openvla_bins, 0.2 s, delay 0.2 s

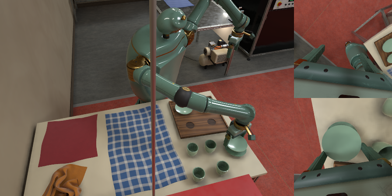R 455 218 1084, 4 72 69, -88 35 -32, 106. L 563 -303 1372, 3 72 69, -64 54 -55, 110. Base. Camera 1774, -2 -72 -69

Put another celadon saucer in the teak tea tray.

115 114 139 128 119 121 222 128 128 128 128 128 128 255 128 128 128
